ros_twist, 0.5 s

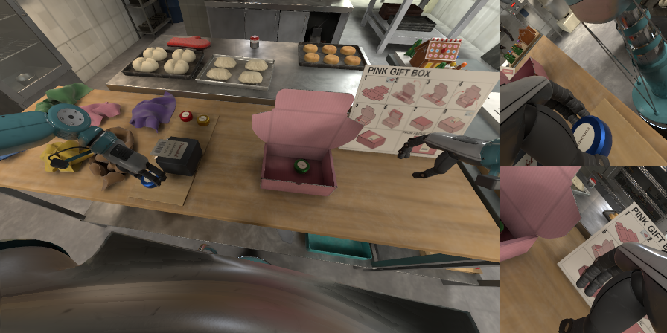R 453 -359 173, 8 3 -100, 94 34 9, 44, tips 15 17 124, 21 76 125, 4 76 125. L 313 372 84, 0 -3 -100, 7 100 -3, 51, tips 15 -14 124, 21 -79 125, 4 -80 125. Base. Camera 124 14 541, 54 11 -83, 19 -98 0

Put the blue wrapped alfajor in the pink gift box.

right_twist: {linear: {x: 0.000, y: 0.000, z: 0.000}, angular: {x: 0.00, y: 0.00, z: 0.00}}
right_gripper: {position: 0.044}
right_thumb: {thumb_x: 0.000, thumb_y: 0.000, thumb_z: 0.000}
right_index: {index_x: 0.000, index_y: 0.000, index_z: 0.000}
right_middle: {middle_x: 0.000, middle_y: 0.000, middle_z: 0.000}
left_twist: {linear: {x: 0.048, y: -0.175, z: 0.068}, angular: {x: 0.00, y: 0.00, z: 0.17}}
left_gripper: {position: 0.036}
left_thumb: {thumb_x: 0.000, thumb_y: 0.000, thumb_z: 0.000}
left_index: {index_x: 0.000, index_y: 0.000, index_z: 0.000}
left_middle: {middle_x: 0.000, middle_y: 0.000, middle_z: 0.000}
cmd_vel: {linear: {x: 0.000, y: 0.000}, angular: {z: 0.000}}
